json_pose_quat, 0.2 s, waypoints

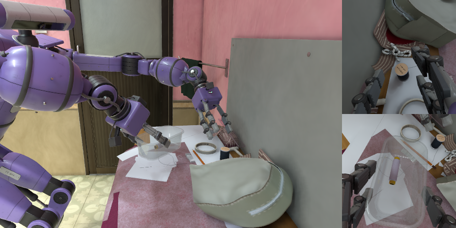R 596 -243 123, 50 50 -71, 71 -71 0, 89. L 832 -133 109, 26 -72 -65, -94 -34 0, 56. Camera 615 -944 427, 5 95 -30, 100 -5 0
{"right": {"position": [0.596, -0.243, 0.123], "rotation": [0.145, -0.854, -0.355, -0.352], "gripper": 0.089}, "left": {"position": [0.832, -0.133, 0.109], "rotation": [0.242, 0.744, -0.520, 0.343], "gripper": 0.056}}

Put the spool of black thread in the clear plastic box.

{"right": {"position": [0.597, -0.244, 0.123], "rotation": [0.145, -0.854, -0.352, -0.353], "gripper": 0.077}, "left": {"position": [0.835, -0.144, 0.089]}}
